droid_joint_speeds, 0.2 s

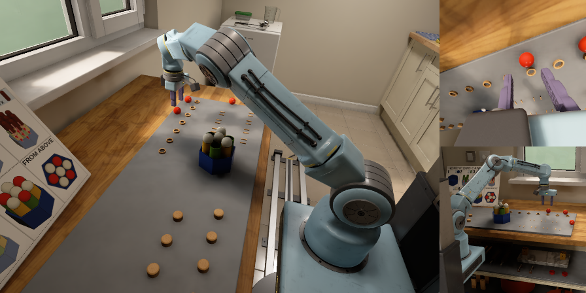R joints 10 55 -45 65 12 88 -71, 615 -326 76, 0 0 -100, -12 -99 0, 43. Torso joints 429. Base. Camera 291 450 495, 15 -80 -59, -97 -24 8

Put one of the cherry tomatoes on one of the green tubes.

[0.09, 0.10, 0.04, -0.21, -0.03, 0.09, 0.01, 0.40, 0.000, 0.000, 0.000, 0.00]
